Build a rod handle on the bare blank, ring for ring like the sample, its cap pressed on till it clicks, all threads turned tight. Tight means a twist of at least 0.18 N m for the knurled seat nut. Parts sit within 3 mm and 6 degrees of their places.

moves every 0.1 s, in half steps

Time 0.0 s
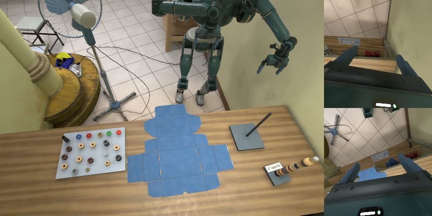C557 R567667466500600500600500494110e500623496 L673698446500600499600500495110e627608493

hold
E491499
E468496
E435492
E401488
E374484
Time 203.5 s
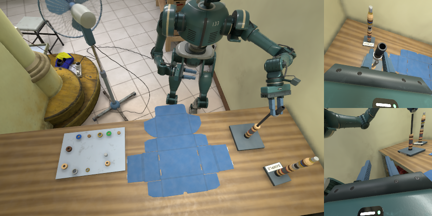C557 R559702443597500477477500403042e495727525 L633665349515565425402500481026e674659439

L498500499
hold
L497500505
L494500513
L493502517
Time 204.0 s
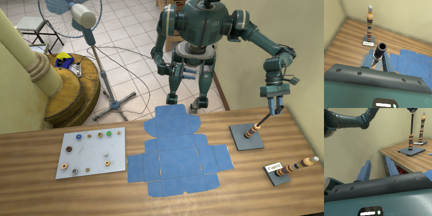C557 R559702443597500477477500403042e495727525 L633665350515564425402500481026e674659439

L493502517
L497502512
L498502506
L500506500
L500510500
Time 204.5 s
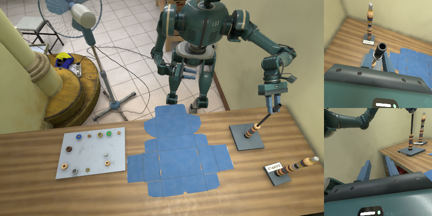C557 R559702443597500477477500403042e495727525 L632666353515565425402500481026e675660440

L500514500
L500516500
L500526500
L500538500
L500558500
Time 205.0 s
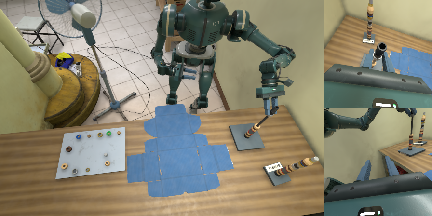C557 R559702443597500477477500403042e495727525 L632672353515565425402500481026e676662441

L500576500
L501588498
L500592500
L500582500
L500566500
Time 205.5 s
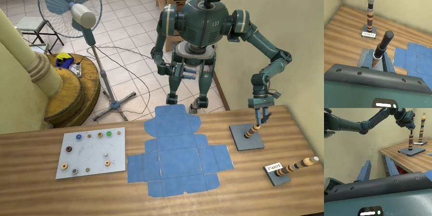C557 R559702443597500477477500403042e495727525 L632694352515565425402500481026e677670445

L500544500
L500526500
L500510500
hold
hold
L500502500500500500514
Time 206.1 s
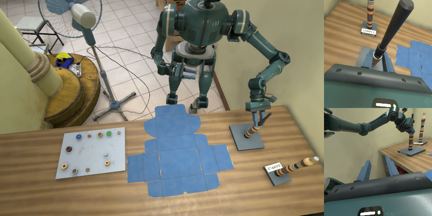C557 R559702443597500477477500403042e495727525 L632700352515564425402500481026e677672446

hold
hold
hold
L498498506
L498492516
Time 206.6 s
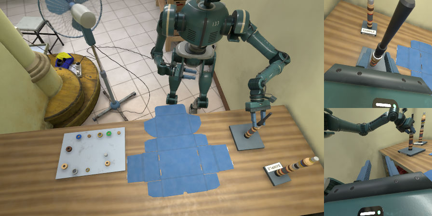C557 R559702443597500477477500403042e495727525 L632701353515564425402500481040e678673446

L494484531
L490476547
L477464548
L461448531
L448442507
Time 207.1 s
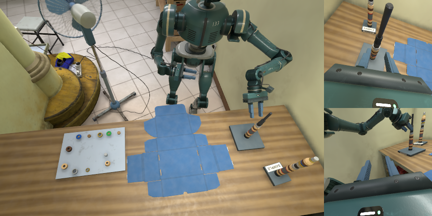C557 R559702443597500478478500403042e495727525 L627693362515564425402500481040e679670447

L451450483
L462464473
L473476476
L483486485
L493494494
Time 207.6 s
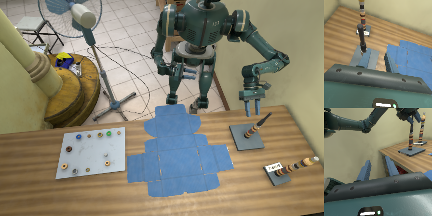C557 R559702443597500477477500403042e495727525 L618684358515564425402500481040e671668438

hold
hold
B502499497
B508496490
B515493479
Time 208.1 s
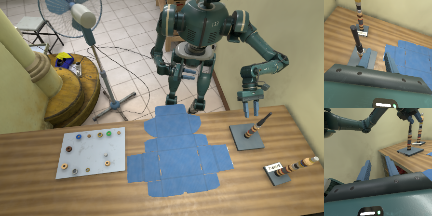C557 R556702441597500476476500403042e494727525 L614683355513564424402500483040e669668436

B523489467
B531484455
B538480446
B543477438
B548475431
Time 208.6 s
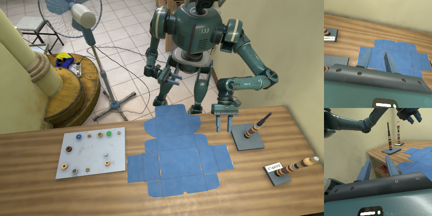C557 R530702428591500458458500409042e485727522 L570684333499564423400500501040e642668405

B552472425
B554471421
B555470419
B555469419
B554470421
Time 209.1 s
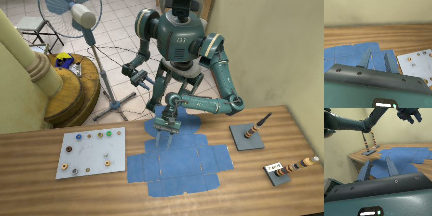C557 R485702418575500434434500425042e469727520 L496684315477564427405500530040e587668364

B552471424
B549473428
B545476434
B540480443
B534483452
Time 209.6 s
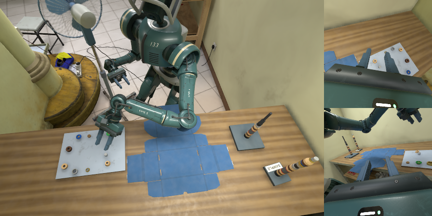C557 R446702420557500418418500443042e455727523 L432684317460564435415500552040e530668342

B527487462
B519490472
B511495484
hold
hold
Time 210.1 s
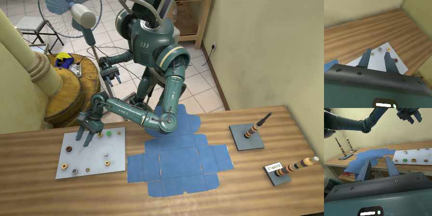C557 R435702422551500414414500449042e451727525 L414684321456564438418500558040e509668338

hold
hold
hold
hold
L494510494
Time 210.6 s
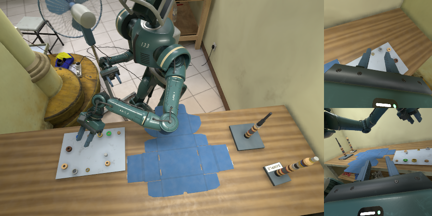C557 R435702422551500414414500449042e451727525 L414684321456564438418500558040e509668338

L484524489
L472544482500502500500
L464560473500504500500
L457572468500506500500
L452578464500508500500
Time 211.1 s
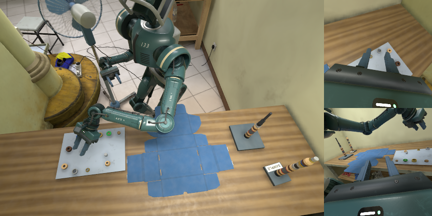C557 R435702422551500414414500449042e451727525 L406698314454565439420500560040e505673340

L450582465500510500500
L452582464500510500500
L453584465498512501500
L454584467498512501500
L461580470500510500500
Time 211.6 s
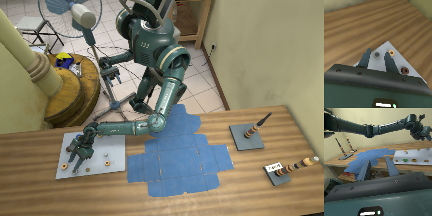C557 R435702422551500414414500449042e451727525 L393720305449564443426500567040e497680345

L467570476501508502500
L478554483501506502500
L488536491
L493516497
L497506499
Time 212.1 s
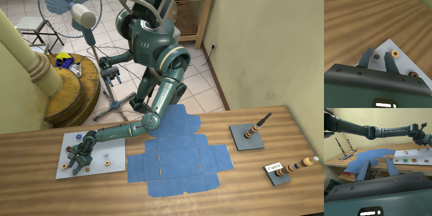C557 R435702422551500414414500449042e451727525 L389730302446564446429500570040e491683349

hold
hold
L500514500
L499526498
L497530499
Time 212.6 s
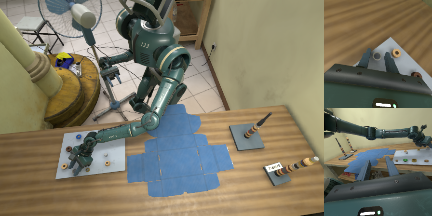C557 R435702422551500414414500449042e451727525 L389734301446564446429500570040e490684350

L500524500
L501514502
hold
hold
L500500500500500500480
hold
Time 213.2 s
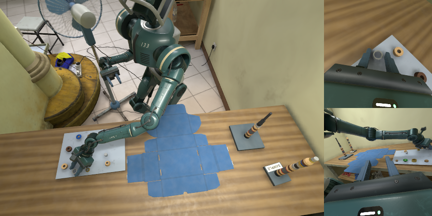C557 R435702422551500414414500449042e451727525 L389736301446564446429500570040e489685350

hold
hold
L500496500
L500484500
L499464498500500500493
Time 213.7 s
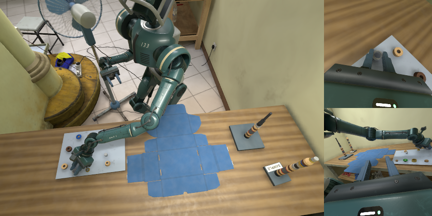C557 R435702422551500414414500449042e451727525 L389735301446564446429500570026e490685350

L499438498
L502416499
L503398501501500497500
L504392502502498496500
L504390502504498495500
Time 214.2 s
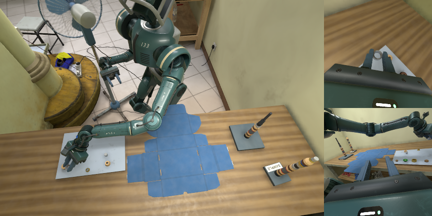C557 R435702422551500414414500449042e451727525 L389713302447565446428500570026e492676345

L508392502506498494500
L511392503506496494500
L514392503506496494500
L518392503505496497500
L524394504502494499500
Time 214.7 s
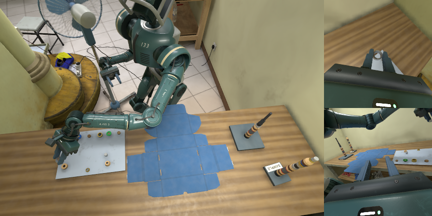C557 R435702422551500414414500449042e451727525 L392684302452570448426500568026e491663342

L530400503495494503500
L533410503489494509500
L530436503491494508500
L523460503494496506500
L513482502
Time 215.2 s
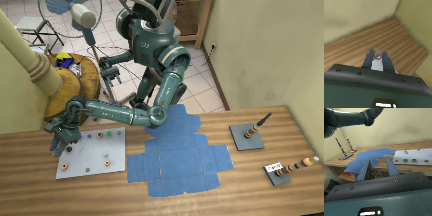C557 R435702422551500414414500449042e451727525 L400664303451564441423500564026e496657340

L504494500
hold
hold
B499500501
B496502506
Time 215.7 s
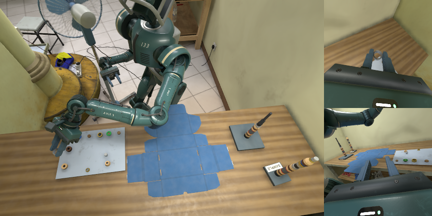C557 R436702422551500414414500449042e451727525 L401663303451564441423500564026e497657339

B489505515
B481509527
B472511538
B465514549
B459516557
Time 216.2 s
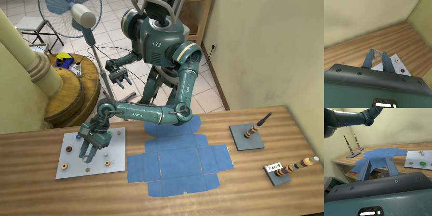C557 R455702418562500421421500438042e456727523 L436663296459564435415500553026e522657343

B453519565
B448520572
B445521577
B443521579
B441521581
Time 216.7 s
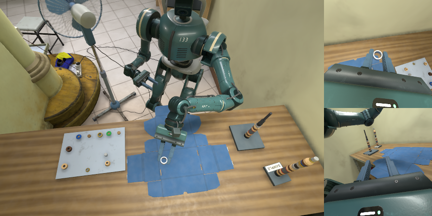C557 R498702419581500441441500419042e471727520 L513663296478564426404500528026e581657364

B441521581
B443521579
B446521575
L498500500 B450519570
B455517564
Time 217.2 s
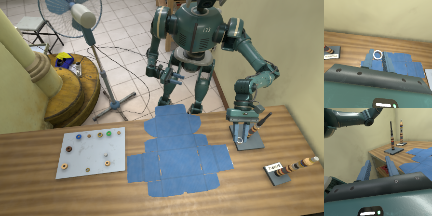C557 R540702432594500465465500406042e486727521 L588663318499564423400499501026e636657403

L498500500500500498500 B461515555
B467514546
B475511536
B483507525
B491504514
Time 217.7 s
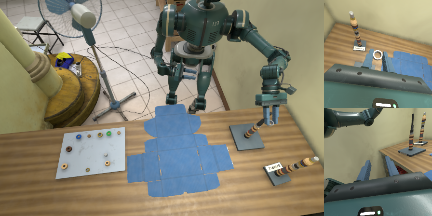C557 R559702443598500479479500402042e494727524 L622663336510564424401500487026e661657430

hold
hold
hold
hold
hold
hold
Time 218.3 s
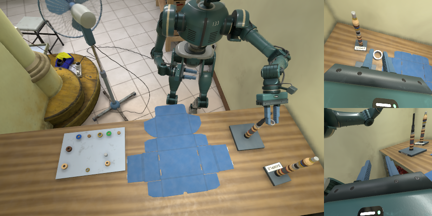C557 R559702443598500479479500402042e494727524 L623663336510564424401500487026e662656432

hold
L506500510
L512500522
L522500539500498500500
L529500552500496500500
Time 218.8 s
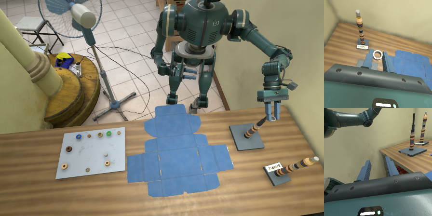C557 R559702443598500479479500402042e495727524 L626663342511564424401500486026e666657434

L532502557502494501500
L533506553502492501500
L525512536
L515514519500496500500
L506510508
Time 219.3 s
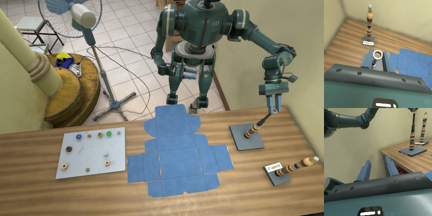C557 R559702443598500479479500402042e495727524 L632665352514564424402500481026e675659441

hold
hold
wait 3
L499498498
hold
hold
